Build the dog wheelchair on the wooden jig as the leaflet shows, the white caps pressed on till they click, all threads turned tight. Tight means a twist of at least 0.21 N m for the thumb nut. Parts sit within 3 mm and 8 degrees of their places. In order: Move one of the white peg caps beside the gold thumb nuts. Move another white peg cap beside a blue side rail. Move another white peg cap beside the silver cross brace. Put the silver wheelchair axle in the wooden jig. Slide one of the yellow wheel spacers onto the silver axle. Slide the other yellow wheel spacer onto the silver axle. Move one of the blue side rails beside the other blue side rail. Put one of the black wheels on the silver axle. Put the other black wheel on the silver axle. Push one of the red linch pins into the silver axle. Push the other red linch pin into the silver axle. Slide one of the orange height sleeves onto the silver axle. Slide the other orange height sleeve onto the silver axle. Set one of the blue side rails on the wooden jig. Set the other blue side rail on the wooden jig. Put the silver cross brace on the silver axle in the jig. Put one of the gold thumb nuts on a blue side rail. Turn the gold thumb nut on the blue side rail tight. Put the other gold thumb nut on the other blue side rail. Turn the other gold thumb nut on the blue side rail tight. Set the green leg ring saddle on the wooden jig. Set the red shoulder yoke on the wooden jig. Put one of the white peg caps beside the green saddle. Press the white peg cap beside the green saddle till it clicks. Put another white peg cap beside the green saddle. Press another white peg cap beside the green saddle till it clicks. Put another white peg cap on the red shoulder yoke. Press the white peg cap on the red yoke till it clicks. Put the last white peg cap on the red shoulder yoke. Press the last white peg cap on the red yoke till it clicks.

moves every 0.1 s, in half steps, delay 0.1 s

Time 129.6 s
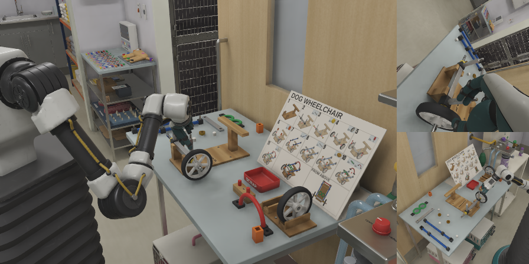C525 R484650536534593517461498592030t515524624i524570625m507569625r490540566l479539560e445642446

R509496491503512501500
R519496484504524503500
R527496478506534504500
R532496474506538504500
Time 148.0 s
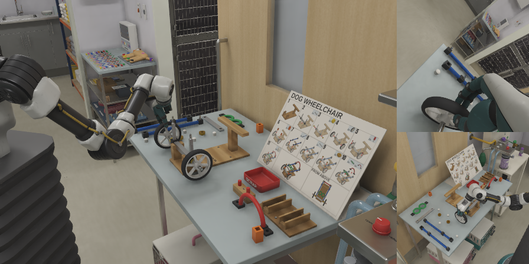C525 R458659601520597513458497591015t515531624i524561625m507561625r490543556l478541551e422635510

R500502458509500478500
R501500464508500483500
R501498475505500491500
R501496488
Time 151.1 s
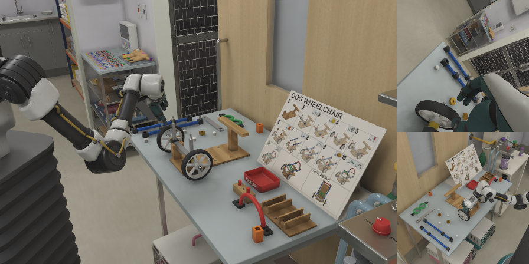C525 R458650592532593519458497591030t515524624i523569625m506569625r490541566l479539560e423640499

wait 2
Rt500496501i500505502m500496498
Rt500486502i498517503m499483486
Rt500473501i496526501m499476469
Rt500470498i492529497m500479459
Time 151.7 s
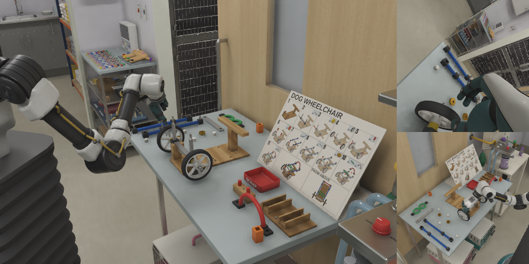C525 R458650592532593519458496591035t515520625i523576627m506563622r490541566l479539560e423640499

Rt500477497i494520496m501492468
Ri496511497m501500481
Rm500500491
Rm500499495
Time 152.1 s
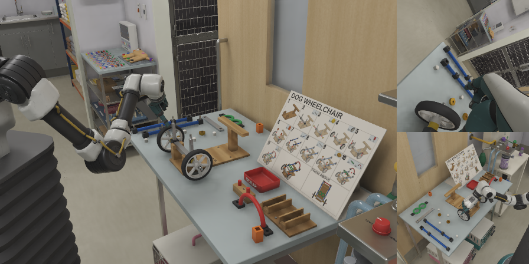C525 R458650592532593519458496591070t515489623i516605624m506544579r490541566l479539560e423640499

R498494496t500509501i499495501
R499482485500508500500t500511501i499488501
R503468470500518500500t500515501i499488501
R515456453500528500500t500512500i500491500
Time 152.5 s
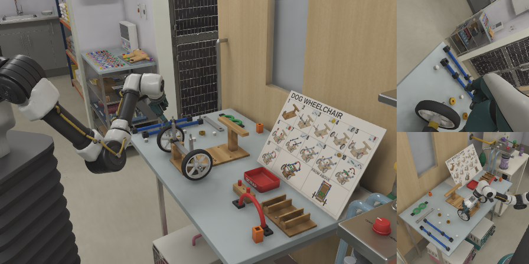C525 R458649591533593518459496591061t515495624i515599626m506543575r490541566l479539560e423640498

R529452440499536498500t500512500i500491499
R544458435497540499500t500513500i500490500
R557466433497540499500t500513500i500490500
R568474433497540499500t500511500i500488500
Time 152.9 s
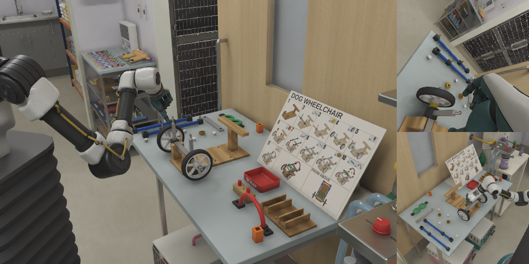C525 R464641580536593510481497598039t515510624i515585625m506543575r490541566l479539560e429638490

R572484433499540498500t500509500i500488500
R577492433499540498500t500500499i500497500
R578498432499540498500t501507499i501492499m500500498r500500498l500501498
R580504431496540497500t500499500i500497500m500501500r500499500l501500500
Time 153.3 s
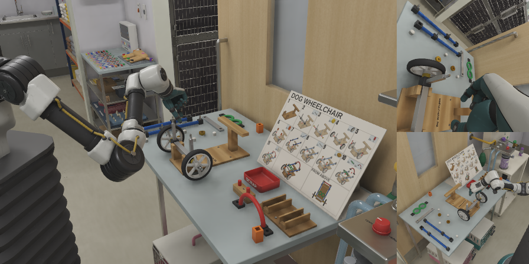C525 R481638564538593497513498599023t515521624i515574626m506543574r490541566l479539560e446626470

R581510433496540497500t501507499i501490498m500500499r500500499l500500499
R581516433499540498500t500500501i499500500m500500501r500500501l500500501
R579522434499540498500t500505499i500495499m500499500r500500499l500500499
R577528433498540496500t499498501i499503501m500500501r500500501l500500501
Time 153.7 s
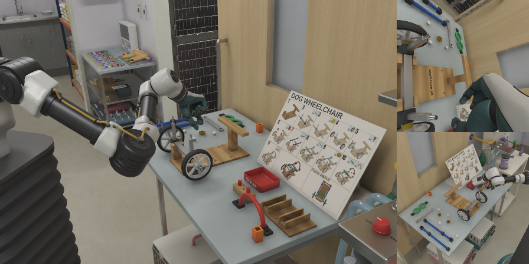C525 R496640551537592487536499593015t516525624i516567624m506543573r490540565l479539559e453615459

R572532433498540496500
R569536432496540497500
R567540431497542499500t500499500i500501500
R563544432499540498500
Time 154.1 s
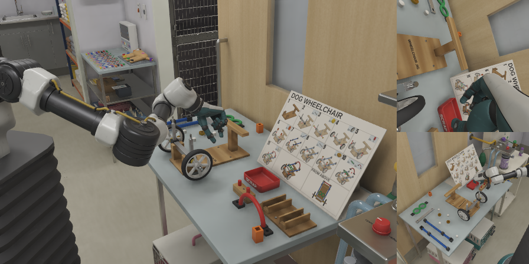C525 R512647537533591476561499579018t515524625i515570625m506543574r490540566l478539560e457604452

R558548431498540496500
R552552431498540496500
R546554434498540496500
R537550443496534497500
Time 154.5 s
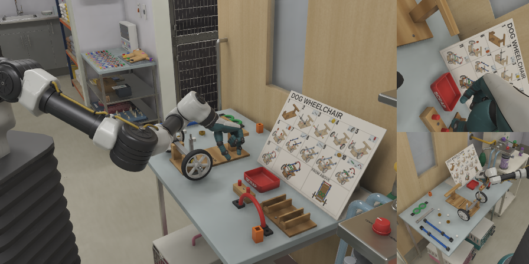C525 R524657523525591467581499559018t515523624i515570625m506543574r490540566l478539560e455609452

R527542454496526497500
R516528468499518498500
R508516479499512498500
hold
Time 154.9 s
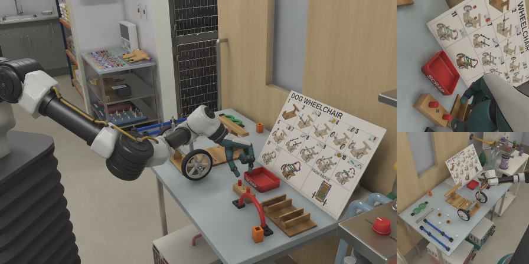C525 R530666513519590461591499542018t515523624i515570625m506543574r490540566l478539560e451616455

hold
R498496501
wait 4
R498496501
hold
hold
R501514493500502500500
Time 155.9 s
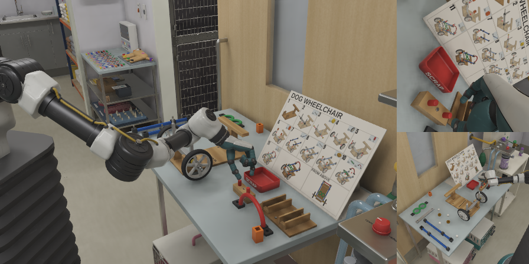C525 R531667511519590460592499540018t515523624i515570625m506543574r490540566l478539560e451617456

R502532486
R504542480
R505538482
R504530485502500499500
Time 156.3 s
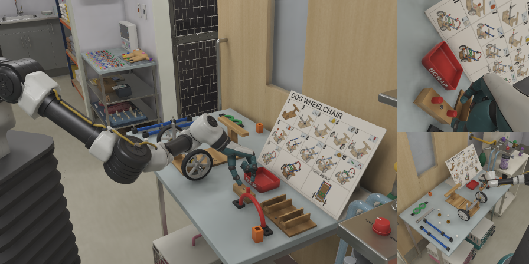C525 R532673509518590460592499539018t515523624i515570625m506543574r490540566l478539560e449619456

R502520490
R499508494
hold
hold
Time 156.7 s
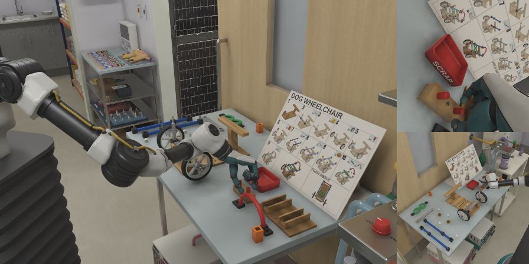C525 R533678507518590461592498539018t515523624i515570625m506543574r490540566l478539560e448621456

R498496501t500505500i500495500
hold
Rt500505500i500495500
Rt500505500i500495500
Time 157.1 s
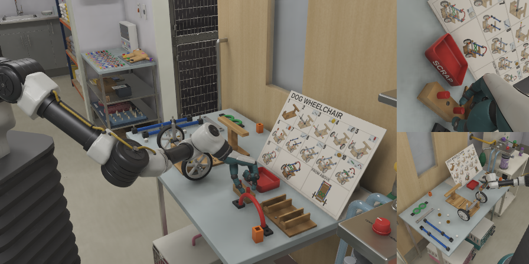C525 R533678507518590461592498539012t515527624i515566625m506543574r490540566l478539560e448621456

Rt500504500i500495500
Rt500504500i500495500
Rt500504500i501495500
Rt500504500i501495500
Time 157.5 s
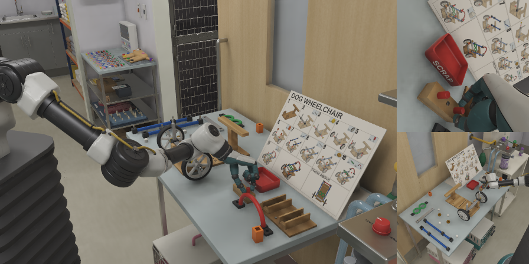C525 R533678507518590461592498539005t515532624i515560626m506543574r490540566l478539560e448621456

Rt500504500i501495500
Rt500502499i500497499
Rt501507497i501492497m500500498r500500498l501500499
Rt501513496i502488495m500500497r500500497l501500497
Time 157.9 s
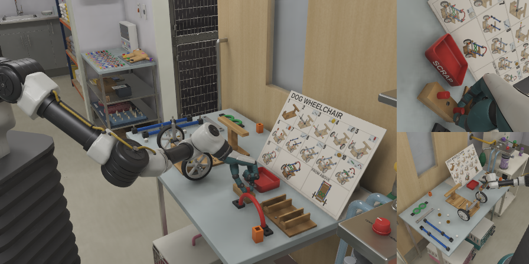C525 R533678507518590461592498539002t515534625i516558626m506543574r490540566l478539560e448621456

R498496501t501515495i502487495
R498488501m500500497r500500497l501500497
R498476501t502514495m500500497r500500497l501500497
R497462499m500500497
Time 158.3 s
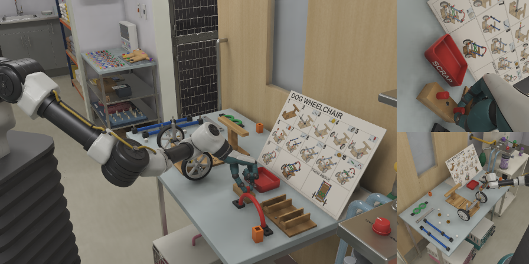C525 R533677507518590461592498539000t515535624i516557625m506544571r490540563l479539556e448621456

R497454499i502487495m500500497r500500497l500500498
R498464501m500500497r500500497l500500498
hold
Rm500500497r500501497l500501498
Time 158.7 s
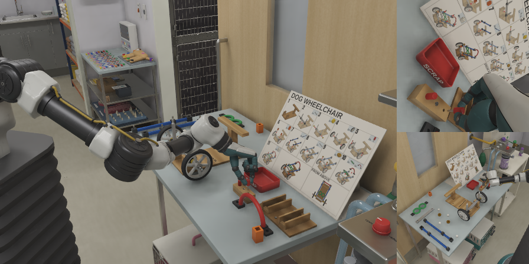C525 R533671507519590461592498539000t515535624i516557625m506544567r491540559l479539554e451615453

hold
hold
R500474509m500501498r499501499l500501499
R501448521504500498500
R504422542507500497500
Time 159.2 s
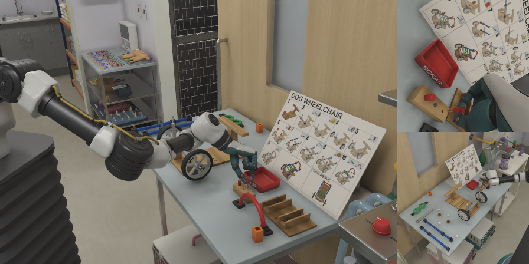C525 R533668508518590461592498539001t515535624i516557625m507545564r490541557l479540552e452614453

R500414562510500498500m500500499r500501499l500501499
R491422584510500498500
R476440598510500498500
R461462605508500498500
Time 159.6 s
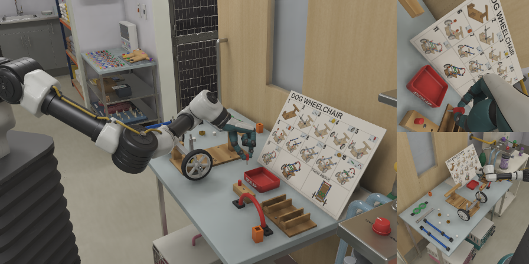C525 R533653521520592467592494539001t515535624i516557625m507545563r490542556l478542551e454613459

R453474606505498497500
R447484607505498497500
R443488604505498497500
R439492600
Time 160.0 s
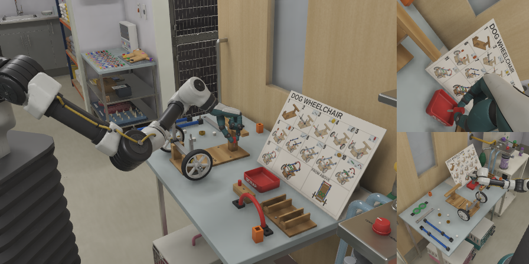C525 R523649543521594472592491539001t515535624i516557625m507545563r490542556l478542551e446625481

R436494599502498499500
R434496598503498501500
R431498597
R430498595502498499500
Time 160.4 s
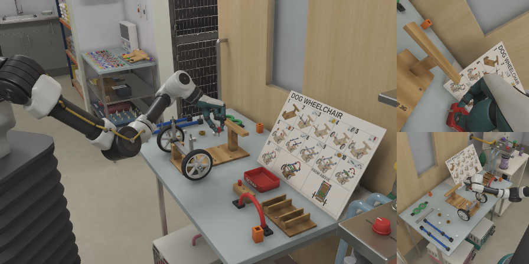C525 R509648566522594474591490540001t515535624i516557625m507545563r490542556l478542551e432630507

R427496594502498499500
R426496592
R424496591501498502500
R422498588
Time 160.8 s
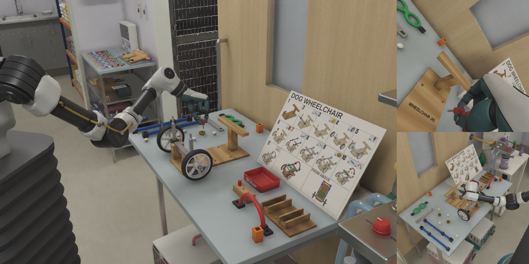C525 R496648583522594474591490541001t515535624i516557625m507545563r490542556l478542551e423629519

R419498585
R415502582498498501500
R411506578496498502500
R405516561493498503500
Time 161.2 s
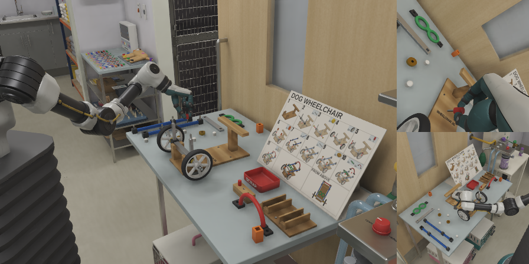C525 R480649600521594474590491542001t515535624i516557625m507545563r490542556l478542551e411623532

R404528536489498505500
R426542502487498506500
R456546477489500505500
R479540470493500503500
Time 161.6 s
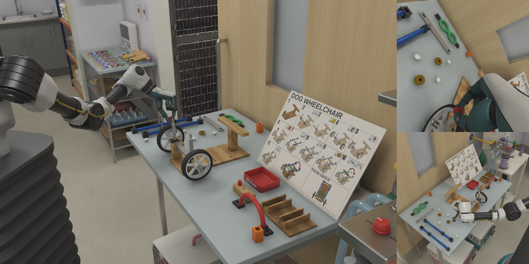C525 R463656606519592467590497544001t515535624i516557625m507545563r490542556l478542551e401621538

R490524478
R495510489498500501500
hold
hold
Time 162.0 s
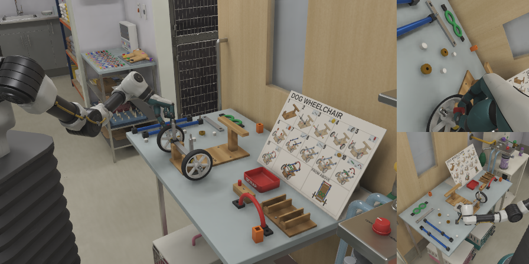C525 R462661602518592464590500543001t515535624i516557625m507545563r490542556l478542551e399625535

R497496499
Rt503514496r500501500
hold
hold
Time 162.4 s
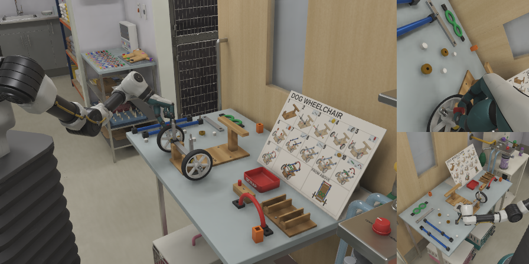C525 R462661602517592464590500543001t515535624i516557625m507545563r490543556l478542551e399625535

R498496496
hold
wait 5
R495496498
R494496496499500498500
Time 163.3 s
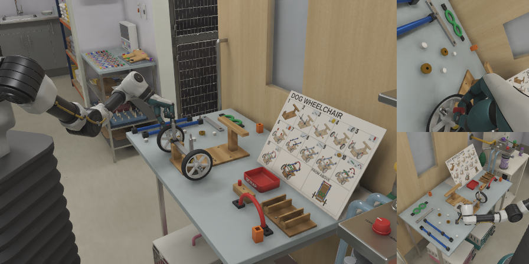C525 R462661602517592464590500543001t516535624i516557625m507545563r490543556l478542551e399625535

R494502496
R495508498
R497512499
R497510499
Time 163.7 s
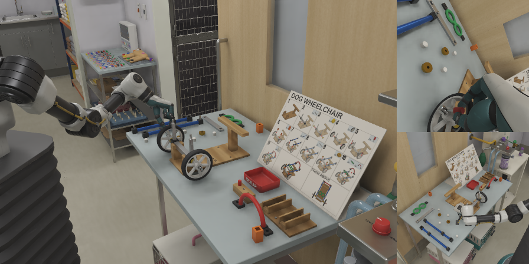C525 R461662601518592464590499543001t516535624i516557625m507545563r490543556l478542551e398625535

R499514498
R497518499
R497518499
R497510499
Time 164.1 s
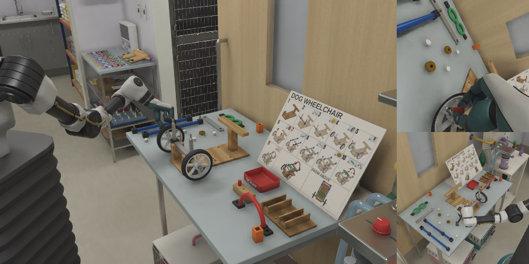C525 R461666601518591464590499543001t516535624i516557625m507545563r490543556l478542551e399626535

hold
hold
R499498498
R501500497t502510497i502490497
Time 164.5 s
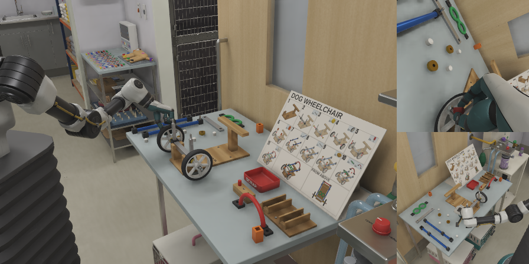C525 R461667601518592464590499543001t516535624i516557625m507545563r490543556l478542551e399626534

Rt500504499i500497499
R499498498t500499500i500501500
Rt500497500i499503500
Rt500495500i499505500
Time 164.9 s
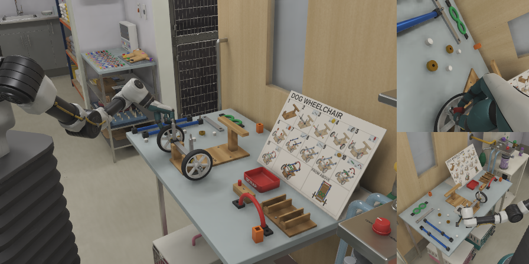C525 R462667601518592464590499543002t515534624i516558625m507545563r490543556l478542551e399626534

Rt500494500i499507500m500498503r500498503l500499503
Rt500496500m500497505r500498507
Ri500503500m500500506r500498505l501498506
R497494499m500500504l500499503
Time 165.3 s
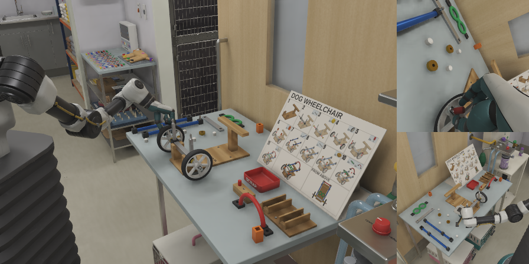C525 R462668601518592464590499543011t515528624i515564625m507543565r490541559l478541553e399626534

R494478507m500500503r500500502
R491462513m500500502l500500502
R488450517m500500502r500500502
R489454514m500500502r500500502
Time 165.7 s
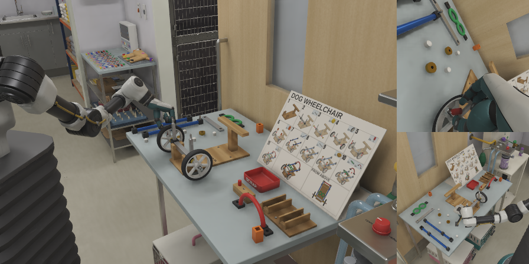C525 R461664603518592464590499543011t515528624i515566625m507543570r490541563l478540556e399624536

R492468511m500500502r500500502l500500502
Rm500500502r500500502
Rm499500502
Rm499501502l501500501
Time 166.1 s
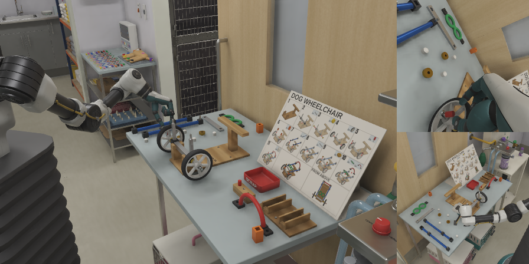C525 R460659605518591464590499543011t515528624i515566625m507543572r490541565l478540559e398622538

hold
R498482496t500496500i500504500m500501501
R502460495
R515434484505498502500
R533416471510496506500
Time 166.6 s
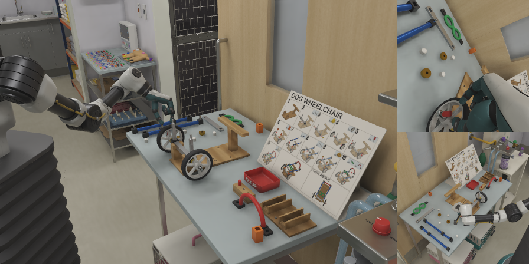C525 R460656605518592464590499543016t515525624i516568625m506544574r490541566l479539560e398622538

R549414455513494509500
R564422443519492511500
R573440434521492512500
R580454431522492514500
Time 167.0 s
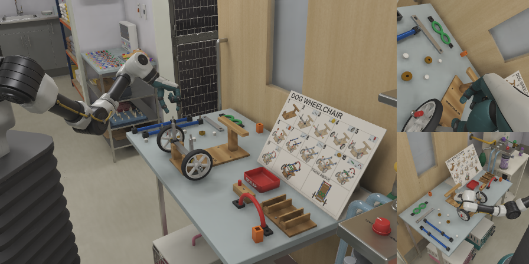C525 R470640597514595474588500547018t515524624i515569626m506544574r490541566l479539560e406624534

R585468427523492516500
R585482427525490515500
R586496424525490515500
R584512425525490515500
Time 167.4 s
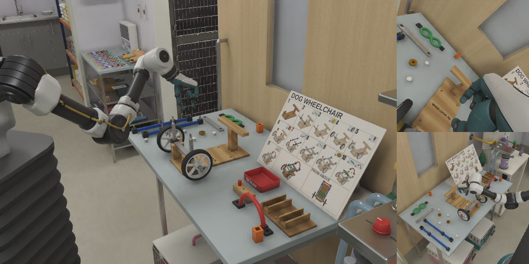C525 R487634584505599490585501552018t515524624i515569626m506544574r490541566l479539560e426627518

R581526428525490515500
R575544434524490513500
R567558441521492512500
R557574448519494511500
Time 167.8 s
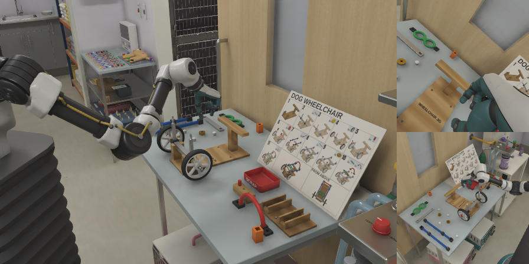C525 R504640570496600506581500559018t515524624i515569626m506544574r490541566l479539560e446624490

R544580462513496509500
R527576474510498506500
R514560487
R504540494
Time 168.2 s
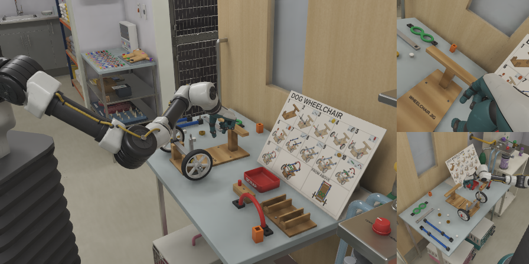C525 R513655562488598516579500562018t515524624i515569626m506544574r490541566l479539560e451621476

R499522498
hold
hold
hold
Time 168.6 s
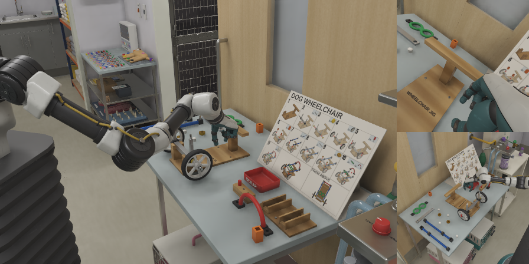C525 R514661561488598516579499561018t515524624i515569626m506544574r490541566l479539560e449622476

hold
R496496502
hold
R496496502
hold
